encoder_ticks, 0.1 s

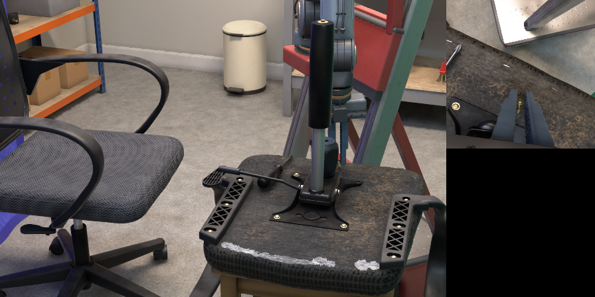R joints -66 24 128 6 32 -9, 258 391 658, -8 -3 -100, -93 36 6, 13. Torso joints 435. Camera 1140 1846 1443, -34 -85 -41, -93 38 -2
1301,2320,3508,2119,2407,1945,13,435

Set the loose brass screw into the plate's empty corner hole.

1335,2331,3505,2240,2498,1949,11,435
